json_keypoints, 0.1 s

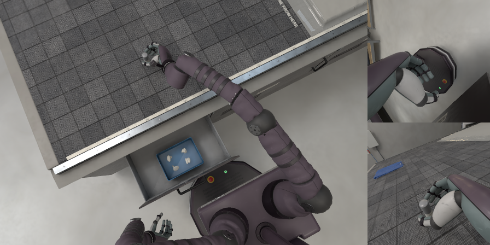R 900 121 366, 51 59 -62, 75 -66 0, 42, tips 15 13 140, 21 70 141, 4 71 140, -12 71 136, -27 74 121. L 199 402 110, 43 -55 -71, 83 -8 56, 34, tips 15 -17 139, 21 -67 141, 4 -67 141, -12 -67 136, -27 -70 121. Camera 378 190 1374, 17 -8 -98, -45 -89 0
{"right": {"points": [838.1, 50.3, 441.3, 876.2, 141.3, 366.3, 923.2, 100.3, 366.3], "thumb": [14.9, 13.2, 139.8], "index": [21.0, 70.2, 140.6], "middle": [4.1, 70.9, 140.4], "ring": [-12.5, 70.7, 136.0], "little": [-27.3, 74.1, 120.7]}, "left": {"points": [147.7, 467.9, 195.4, 221.9, 399.6, 125.0, 177.0, 403.7, 94.6], "thumb": [15.4, -17.4, 139.4], "index": [21.2, -66.8, 140.5], "middle": [4.1, -66.6, 140.7], "ring": [-12.4, -67.0, 135.7], "little": [-27.3, -69.9, 120.8]}}

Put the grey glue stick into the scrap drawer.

{"right": {"points": [838.2, 50.2, 441.3, 884.8, 133.8, 366.2, 914.7, 107.7, 366.3], "thumb": [14.9, 25.6, 139.8], "index": [21.0, 57.7, 140.6], "middle": [4.1, 58.5, 140.4], "ring": [-12.5, 58.3, 136.0], "little": [-27.3, 61.6, 120.7]}, "left": {"points": [147.8, 467.9, 195.3, 222.0, 399.6, 124.9, 177.2, 403.7, 94.6], "thumb": [15.2, -16.9, 139.4], "index": [21.1, -66.8, 140.5], "middle": [4.1, -67.0, 140.7], "ring": [-12.4, -67.1, 135.8], "little": [-27.2, -70.2, 120.7]}}
